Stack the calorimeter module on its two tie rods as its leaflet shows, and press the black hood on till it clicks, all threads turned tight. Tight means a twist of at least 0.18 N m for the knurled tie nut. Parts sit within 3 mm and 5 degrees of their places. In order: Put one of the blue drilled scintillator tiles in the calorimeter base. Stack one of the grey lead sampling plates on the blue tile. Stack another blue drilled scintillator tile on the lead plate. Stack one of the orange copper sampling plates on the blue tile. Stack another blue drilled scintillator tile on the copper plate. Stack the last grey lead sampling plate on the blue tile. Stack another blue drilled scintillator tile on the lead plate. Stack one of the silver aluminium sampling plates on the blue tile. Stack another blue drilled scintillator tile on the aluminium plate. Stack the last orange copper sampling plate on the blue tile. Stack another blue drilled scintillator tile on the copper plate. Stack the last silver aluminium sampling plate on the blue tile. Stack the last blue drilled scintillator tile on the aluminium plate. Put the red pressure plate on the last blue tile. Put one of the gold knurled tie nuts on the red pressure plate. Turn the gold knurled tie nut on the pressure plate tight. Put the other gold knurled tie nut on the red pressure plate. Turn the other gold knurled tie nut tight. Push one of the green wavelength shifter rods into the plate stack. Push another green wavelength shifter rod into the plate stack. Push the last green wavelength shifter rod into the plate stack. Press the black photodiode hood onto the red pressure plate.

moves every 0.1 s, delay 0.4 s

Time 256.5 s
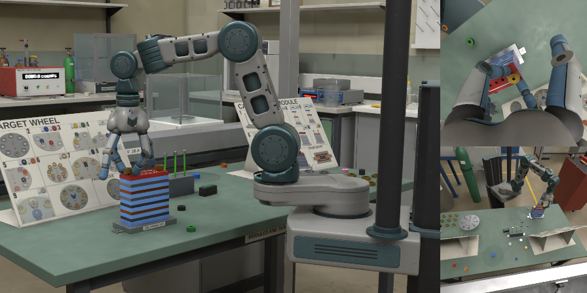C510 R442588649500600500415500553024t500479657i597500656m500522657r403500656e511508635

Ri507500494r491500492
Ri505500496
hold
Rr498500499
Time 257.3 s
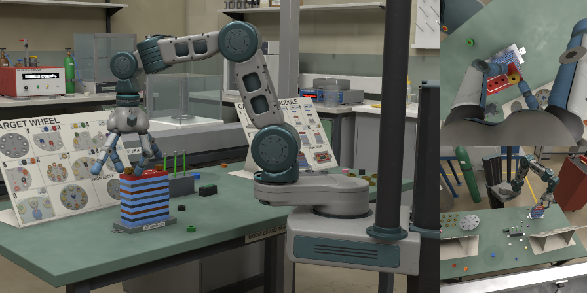C510 R442588649500600500416500554036t500472658i624500638m500527657r377500639e511508634

R500489500
R500493500
hold
hold
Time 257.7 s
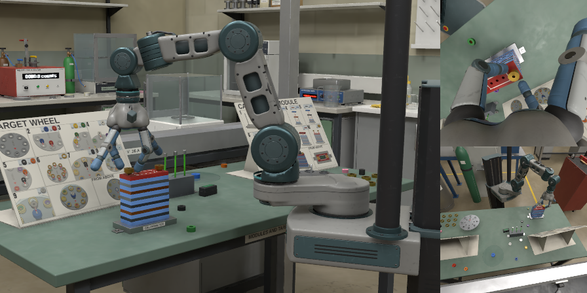C510 R442585649500600500416500554036t500472658i624500638m500527657r376500638e512508634

hold
Rt500497501i499500501m500503501r502500501
Rt500481505i492500507m500519505r508500507
Rt500458506i481500514m500543506r519500514
Rt500445499i474500516m500555500r526500516
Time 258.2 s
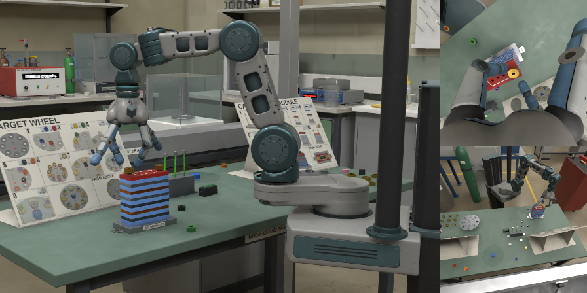C510 R442583649500600500416500554036t500472658i624500638m500527657r376500638e512508634

Rt500458495i477500513m500548495r523500513
Rt500475494
hold
hold
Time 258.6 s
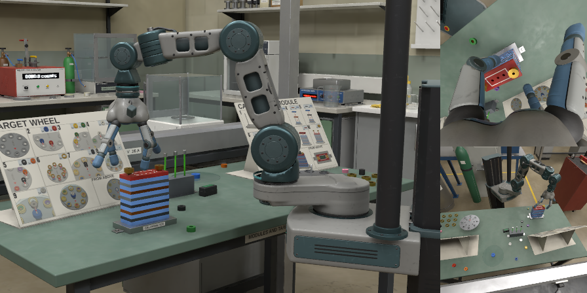C510 R442583649500600500416500554095t500441664i612500648m500555664r388500648e512508634

hold
R500500500500498500500t500512500i487500500m500489500r512500500
R500500500499493500500
R500500501500476500500t500510499i489500499m500490499r511500499
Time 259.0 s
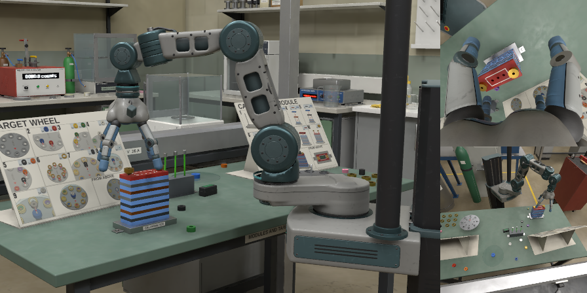C510 R442583649500600500416500554160t500406658i594500657m500593658r406500657e512508634

R500500501500458500500t500510499i490500499m500490499r510500499e500500502
R500500500500449500500t500511500i489500500m500490500r512500500
R500500500500448500500t500512500i488500500m500489500r512500500
R500500501500448500500t500512500i488500500m500488500r512500500
R500500500500447500500t500511500i488500500m500489500r512500500
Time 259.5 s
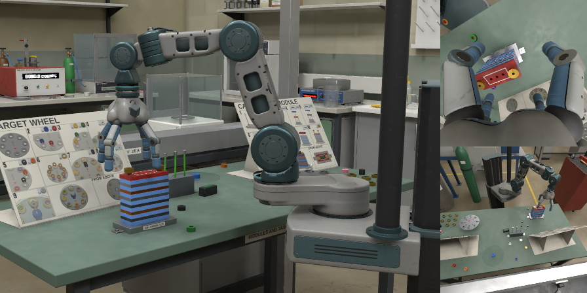C510 R442583649500600500408500539145t500418658i582500658m500582658r418500658e512508635

R500500499500447500500t500511500i488500500m500489500r512500500
R500500500500448500500t500512500i488500500m500489500r512500500
R500500501500448500500t500512500i488500500m500489500r512500500
R500500500501447500500t500512500i488500500m500488500r512500500
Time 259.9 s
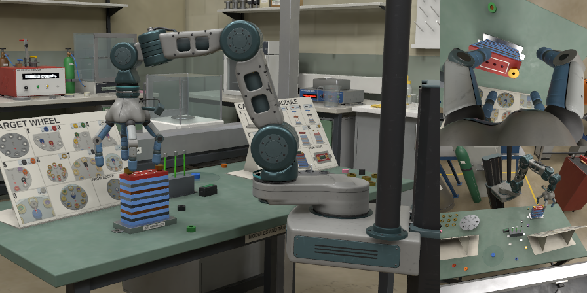C510 R442583650500600500406500465118t500433658i568500658m500570658r431500657e512508638

R500500500501447500500t500512500i488500500m500488500r512500500
R500500500500448500500t500513500i488500500m500488500r512500500
R500499500500448500500t500513500i488500500m500487500r512500500
R501499500500448500500t500513500i487500500m500487500r512500500
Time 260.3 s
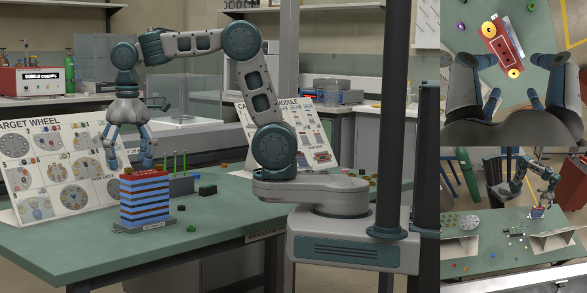C510 R442583650500600500458500409090t500448658i554500658m500556658r445500657e513508641

R501500500500447500500t500508500i487500500m500487500r512500500
R500500500500451500500t500506500i489500500m500487500r511500500
R500500500500469500500i494500500m500494500r505500500
R500500500t500502499i498500499m500498499
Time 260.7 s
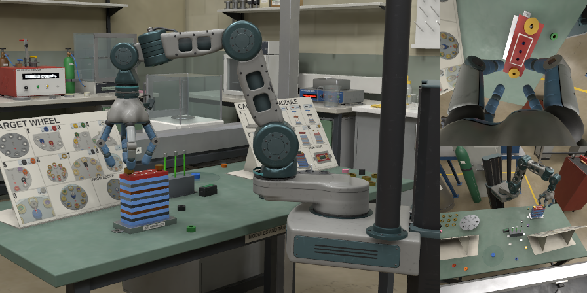C510 R442583649500600500534500406059t500464658i540500658m500542658r460500658e513508645

Rt500505498i494500498m500494498r506500498
R500500501499500500500t500501500i499500500m500498500r502500500
hold
hold
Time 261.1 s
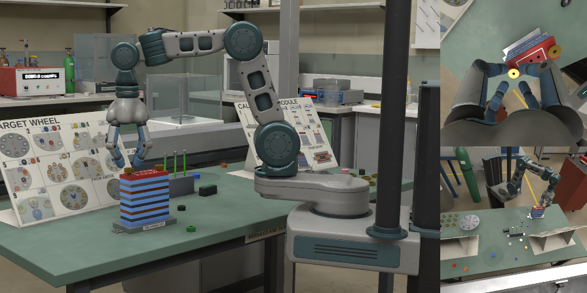C510 R442583649500600501584500446036t500473658i527500658m500528658r472500658e513508647

hold
R500506500
R500512500
R500513500
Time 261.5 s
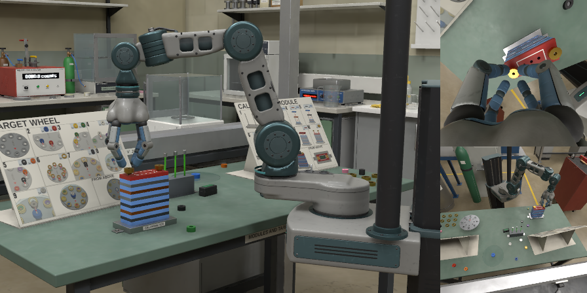C510 R442583650500600500585500448031t500475657i525500657m500525657r475500657e513508648

R500509500
R500504500
hold
hold
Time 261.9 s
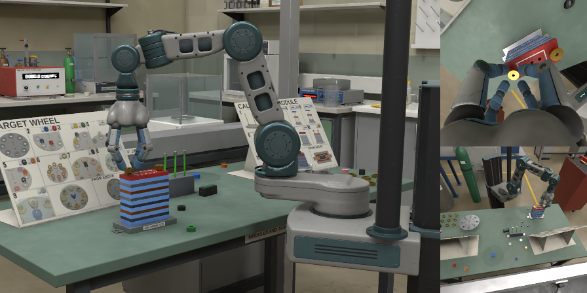C510 R442585650500600500585500448032t500475658i525500657m500526658r474500658e513508648

R500500500500498500500t500496500i504500500m500503500r497500500
R500500500500495500500
R500500500500486500500
R500499500500478500500
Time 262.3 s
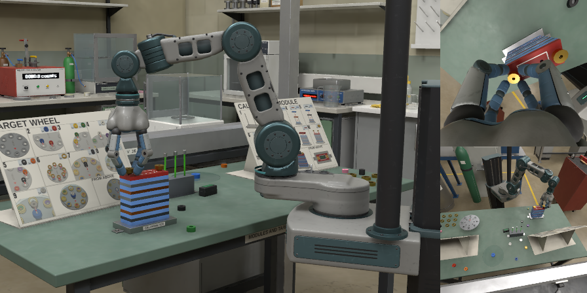C510 R442588650500600500585500448032t500475658i525500657m500526658r474500658e512508648

R500500500500480500500
R500500500500487500500
R500500500500493500500
hold
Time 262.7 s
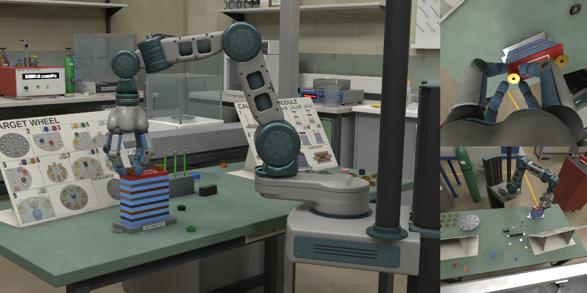C510 R442588649500600500592500461039t500471658i529500658m500529658r471500658e512508648

hold
R500500500500502500500t500505500i495500500m500494500r505500500
R500500500500503500500
R500500500500507500500t500505500i495500500m500494500r505500500
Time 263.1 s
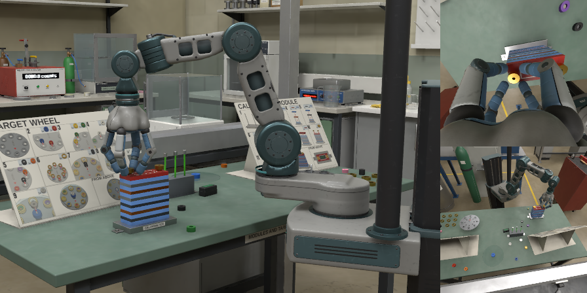C510 R442588649500600500597500477039t500471658i529500658m500529658r471500658e512509649

R500500500500514500500t500505500i495500500m500494500r505500500
R500500500500531500500t500505500i495500500m500494500r505500500
R500500500500547500500t500505500i495500500m500494500r505500500
R500500500500555500500t500506500i495500500m500499499r505500500e500499488
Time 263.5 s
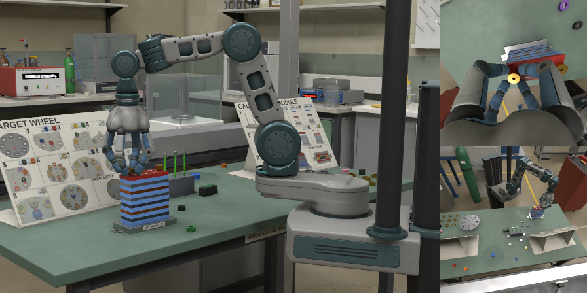C510 R442588649500600500597500474030t500475658i525500658m500524658r475500658e512509649

R500500500501556500500t500502499i499500499m500497498r502500499
R500500500501556500500t500507496i490500495m500487494r511500495
R500501500500556500500t500512493i481500490m500478489r519500490
R500500500500557500500t500516491i476500486m500473485r524500486
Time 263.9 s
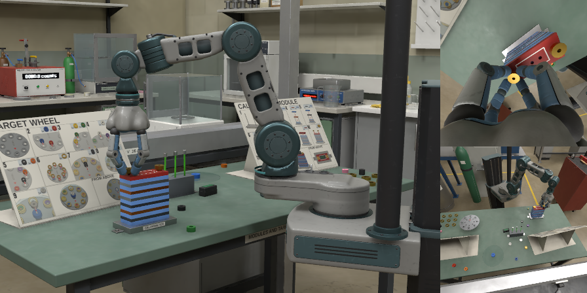C510 R442588650500600500571500429021t500480658i520500658m500520659r479500658e512508648

R500500500500557500500
R500500500500557500500
R500499500500556500500
R500499500500556500500m500475486
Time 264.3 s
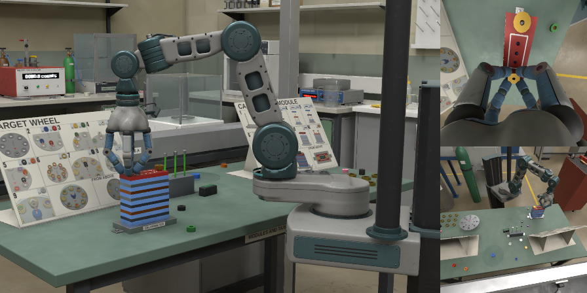C510 R442588650500600500496500400018t500482657i519500657m500519658r481500657e512508643

R500499500500556500500
R500499500500556500500
R500499500500557500500
R500499500500557500500
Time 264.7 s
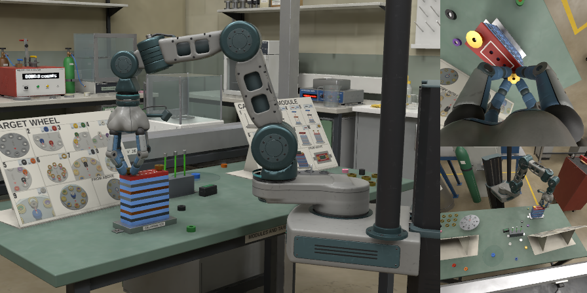C510 R442588649500600500430500429018t500482657i519500657m500519658r482500657e512508640

R499499500500556500500
R499499500500556500500
R500499500500556500500
R500499500500556500500
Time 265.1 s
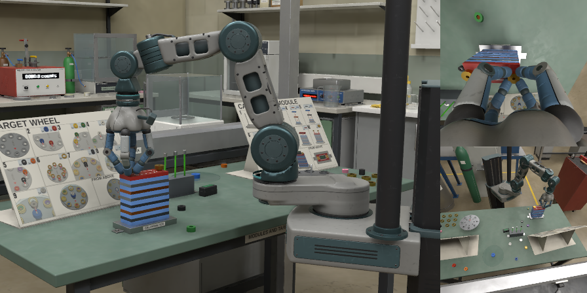C510 R442588649500600500401500514018t500482657i519500657m500519658r482500657e511508637

R500499501500557500500
R500499501500557501500
R500499501500556501500
R500499500500556500500
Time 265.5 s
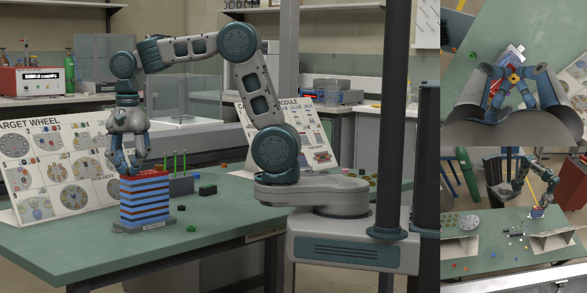C510 R442588649500600500444500583018t500482657i518500657m500519658r482500657e511509634

R500499500500553500500
R500499500500534500500
hold
hold
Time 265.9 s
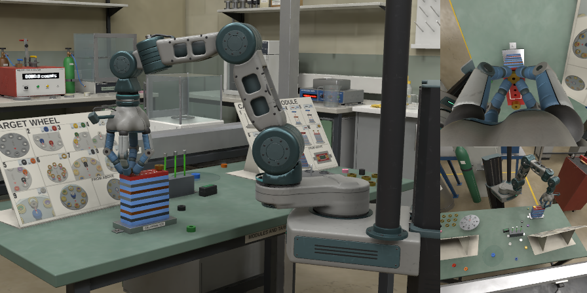C510 R442588649500600500523500597018t500482657i518500657m500519658r482500657e510509631

hold
hold
hold
hold
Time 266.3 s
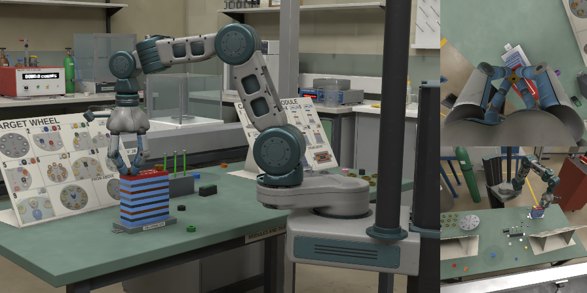C510 R442588649500600500560500580018t500482657i518500657m500519658r482500657e510510630

hold
R500498501500499500500t500508496i488500494m500487494r512500494
R500498501500495500500t500501500i501500500m500501500r499500500
R500498500500485501500t500498500i502500500m500502500r498500500
R500498500500474501500t500496500i504500500m500504500r496500500
R500498500500462500500t500496499i504500499m500504499r497500499
R500499500500453499500i503500500e499500502
R500500501500448500500t500498500r498500500
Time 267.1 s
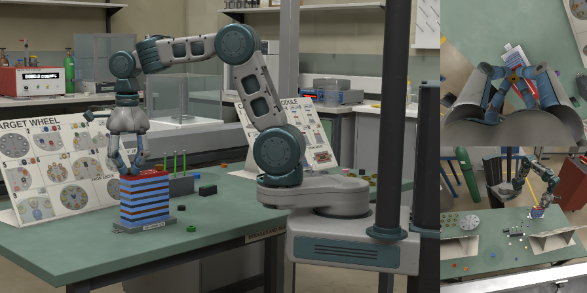C510 R442588649500600500557500582020t500481657i519500657m500520658r480500658e510510630

R500499500500447500500
R501499500500447500500i501500500
R501500500500447499500
R500500500500448500500t500499500r499500500
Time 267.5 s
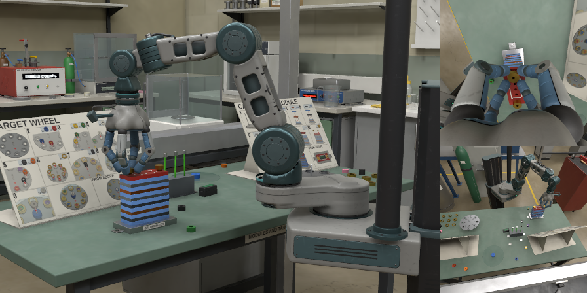C510 R442587650500600500508500600028t500477657i523500657m500524657r477500657e510509631

R500500500500448500500
R500500500500447500500
R500500500500447499500
R500500500500447499500
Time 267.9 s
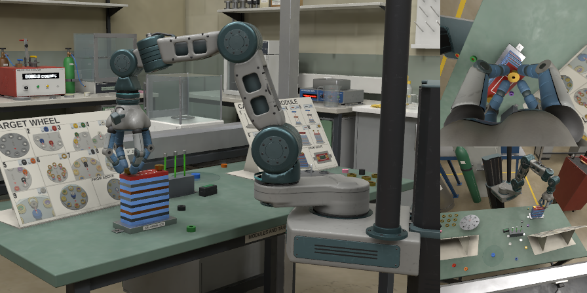C510 R442587649500600500435500576030t500476657i524500657m500525657r476500657e511509633

R500500500500448500500
R500500500500448500500
R500500500500447500500
R500500500500447500500
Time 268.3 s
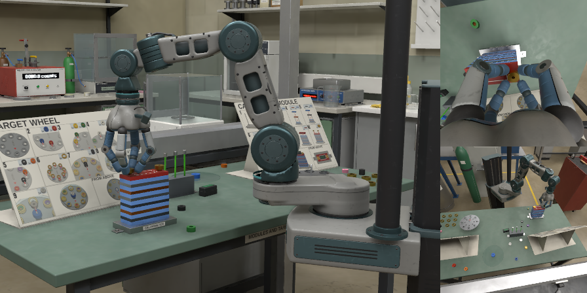C510 R442587649500600500400500509031t500475657i525500657m500525657r475500657e511508636

R500501501500447500500
R500501500500447500500e500500505
R500501500500448499500
R501501500500448500500
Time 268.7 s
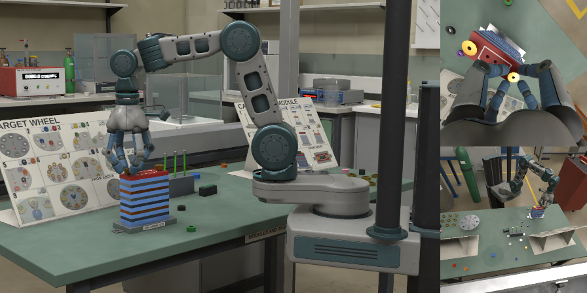C510 R442587649500600500423500436031t500475657i525500657m500525657r475500657e512508640

R501501500500451500500
R500500500500469500500
R499500500500488500500
R500500500
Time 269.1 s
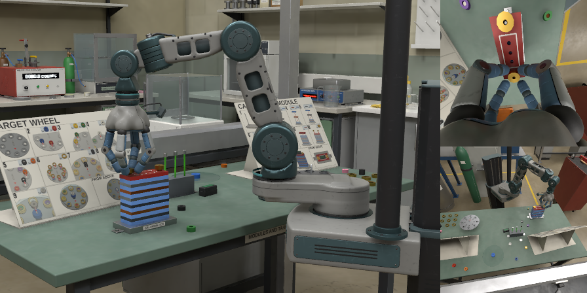C510 R442587649500600500480500402031t500475657i525500657m500525657r475500657e512508642

hold
hold
hold
hold
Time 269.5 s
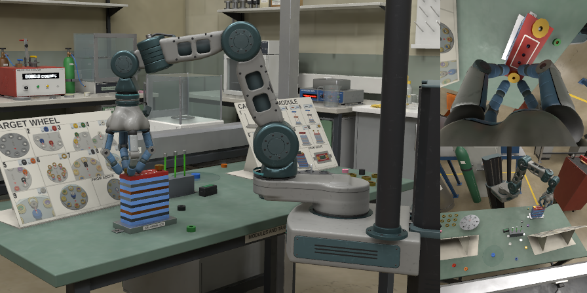C510 R442588649500600500537500407031t500475657i525500657m500525657r475500657e512508645

R500501500
hold
hold
hold
R500500500500501500500t500504500i496500500m500495500r505500500
